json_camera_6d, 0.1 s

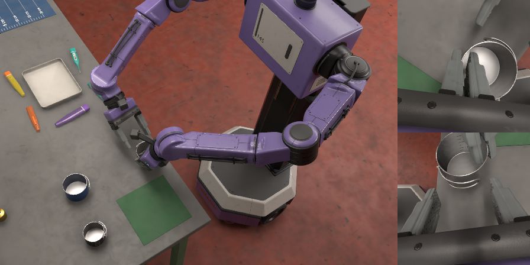R -198 18 1344, 43 84 32, -72 54 -44, 70. L -177 83 1312, -51 25 82, 49 -70 52, 10. Camera 1214, 9 -55 -83
{"right": {"position": [-0.198, 0.018, 1.344], "rotation": [0.545, 0.036, -0.838, -0.718, 0.537, -0.444], "gripper": 0.070}, "left": {"position": [-0.177, 0.083, 1.312], "rotation": [-0.705, -0.668, -0.237, 0.487, -0.700, 0.523], "gripper": 0.010}}

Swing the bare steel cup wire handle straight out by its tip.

{"right": {"position": [-0.198, 0.018, 1.345], "rotation": [0.545, 0.036, -0.838, -0.718, 0.536, -0.444], "gripper": 0.070}, "left": {"position": [-0.177, 0.083, 1.312], "rotation": [-0.702, -0.673, -0.233, 0.495, -0.696, 0.521], "gripper": 0.000}}
